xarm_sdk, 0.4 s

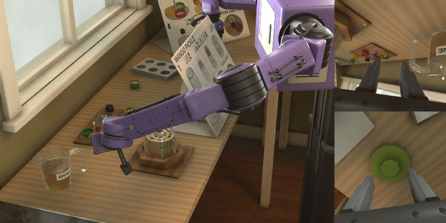R 229 -538 90, 0 0 -100, 64 -77 0, 64. L 608 207 119, 24 -72 -65, 95 33 0, 38. Base. Camera 466 1516 944, -2 -88 -48, -100 4 -3
right.set_servo_cartesian([229.1, -538.3, 90.4, 180.0, -0.2, 39.6])
right.set_gripper_position(577)
left.set_servo_cartesian([608.4, 207.0, 118.6, -179.7, 49.4, 109.2])
left.set_gripper_position(340)
base.move(0.0, 0.0, 0.0)

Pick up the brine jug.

right.set_servo_cartesian([229.0, -538.5, 90.1, 180.0, -0.2, 39.6])
left.set_servo_cartesian([654.8, 221.0, 94.7, -180.4, 55.3, 113.3])
base.move(0.2, 0.0, 0.0)
